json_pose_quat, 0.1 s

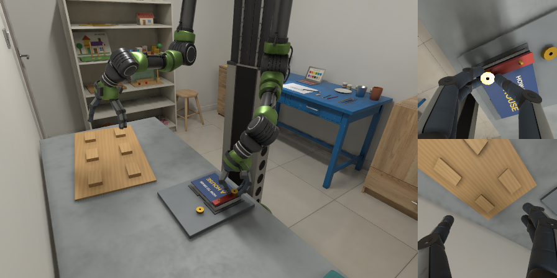R 579 -174 223, 19 5 -98, -47 88 -5, 122, tips 0 -70 146, 12 69 147, -12 69 147. L 391 309 65, 0 1 -100, 74 -68 -1, 19, tips 0 21 146, 12 -14 147, -12 -16 147. Base. Camera 957 701 611, -65 -60 -46, -69 73 2
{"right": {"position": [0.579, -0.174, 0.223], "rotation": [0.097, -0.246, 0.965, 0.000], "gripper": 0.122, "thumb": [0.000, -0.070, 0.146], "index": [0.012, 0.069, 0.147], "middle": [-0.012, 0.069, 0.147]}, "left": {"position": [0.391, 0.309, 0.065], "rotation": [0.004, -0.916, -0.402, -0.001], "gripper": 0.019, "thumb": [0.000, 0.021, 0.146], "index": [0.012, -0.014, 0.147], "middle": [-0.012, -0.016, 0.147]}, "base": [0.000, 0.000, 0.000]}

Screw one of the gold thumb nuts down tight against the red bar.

{"right": {"thumb": [0.000, -0.069, 0.146], "index": [0.012, 0.068, 0.147]}, "left": {"position": [0.391, 0.308, 0.066], "rotation": [-0.001, -0.997, -0.077, -0.003], "gripper": 0.001, "thumb": [0.000, 0.009, 0.142], "index": [0.012, -0.011, 0.144], "middle": [-0.012, -0.010, 0.144]}}
